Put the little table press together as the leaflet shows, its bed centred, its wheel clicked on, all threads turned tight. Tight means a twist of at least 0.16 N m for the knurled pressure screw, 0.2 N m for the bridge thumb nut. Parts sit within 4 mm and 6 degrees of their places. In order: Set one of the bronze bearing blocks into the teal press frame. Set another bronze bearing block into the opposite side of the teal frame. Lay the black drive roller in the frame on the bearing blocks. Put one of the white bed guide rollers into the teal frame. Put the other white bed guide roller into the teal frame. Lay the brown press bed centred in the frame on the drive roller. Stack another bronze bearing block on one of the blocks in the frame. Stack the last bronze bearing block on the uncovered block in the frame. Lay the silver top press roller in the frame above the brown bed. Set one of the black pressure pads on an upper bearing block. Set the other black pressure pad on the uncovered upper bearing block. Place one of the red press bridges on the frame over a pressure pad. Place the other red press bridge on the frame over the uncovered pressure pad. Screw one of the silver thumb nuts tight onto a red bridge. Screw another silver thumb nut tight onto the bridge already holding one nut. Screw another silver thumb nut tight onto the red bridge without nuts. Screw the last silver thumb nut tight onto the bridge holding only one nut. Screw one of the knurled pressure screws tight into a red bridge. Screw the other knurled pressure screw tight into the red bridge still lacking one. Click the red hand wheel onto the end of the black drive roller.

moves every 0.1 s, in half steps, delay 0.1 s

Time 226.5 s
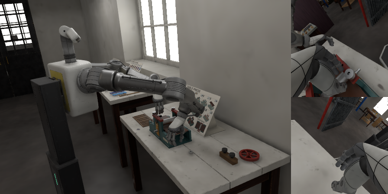C517 R534665555500600500419500442038t514524634i525578635m507578635r488578631e529568507 L507642633501600500486500599029t515471634i524425635m506427635r489426631e432566689

L434498504t500501500
L424502493
L435502488i500506499m501504499
L474502472i500501500m501507498
L514502463m500502500
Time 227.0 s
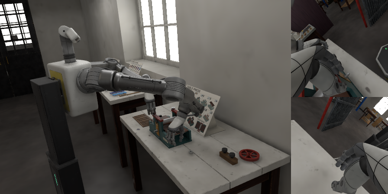C517 R534664555500600500419500442038t514524634i525578635m507578635r488578631e529568507 L495643629501600500486500599029t515472634i525428635m507427635r488425631e425563696

L544500475m500500501
L555498494m500499500
L555498505m500499500
L552496511
L522498527t501493500
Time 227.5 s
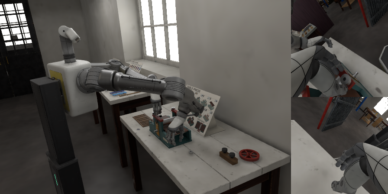C517 R534664555500600500419500442038t514524634i525578635m507578635r488578631e529568508 L509643629500600500486500599030t515473634i525427635m506426635r489426631e434567687

L485498540t500498500
L454496528
L434498506500500500500
L427500494
L434500486i500506499
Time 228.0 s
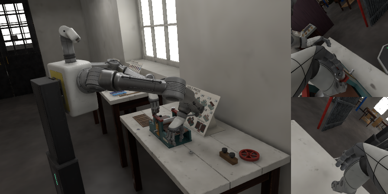C517 R534664555500600500419500442038t514524634i525578635m507578635r488578631e529568507 L498643632501600500485500599032t515472634i525426635m506421637r488425631e426564695

L472500473i500501500m500507498
L512502464m500502499
L543500474
L556500492m500499500
L555498505
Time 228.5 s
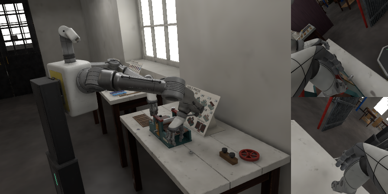C517 R534664555500600500419500442038t514524634i525578635m507578635r488578631e529568508 L502643627500600500485500599035t514478635i525427635m506427635r489426631e431565691

L552496511
L522498529t501492499
L488498541t500498500
L454496528
L434498504
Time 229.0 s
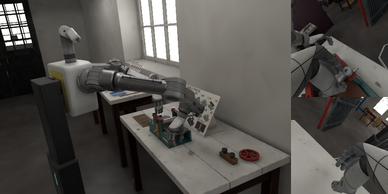C517 R534664555500600500419500442038t514524634i525578635m507578635r488578631e529568507 L506643633500600500485500599032t515472634i524421636m506426635r489426631e431566691

L424500493
L435500488i500506499
L475500474i500501500m501507499
L514502463m500502500r501504500
L543500474
